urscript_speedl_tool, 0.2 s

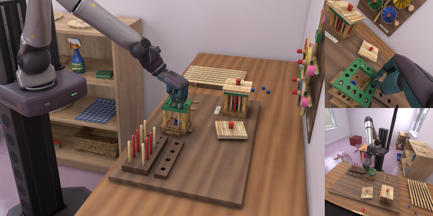R 57 541 1108, 8 100 -3, 97 -8 -22, 0, tips 15 37 125, 16 56 126, 6 44 64, -10 42 58, -22 41 52. Base. Camera 684, 0 45 89, 100 0 0

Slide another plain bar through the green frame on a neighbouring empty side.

speedl(in_tool([-0.001, -0.003, 0.001, 0.00, 0.00, 0.00]), a=5)
rq_move(255)
set_thumb([-0.002, -0.035, 0.009])
set_index([-0.006, 0.038, 0.013])
set_middle([0.000, 0.000, 0.000])
set_ring([0.000, 0.000, 0.000])
set_little([0.000, 0.000, 0.000])
set_base([0.000, 0.000, 0.00])
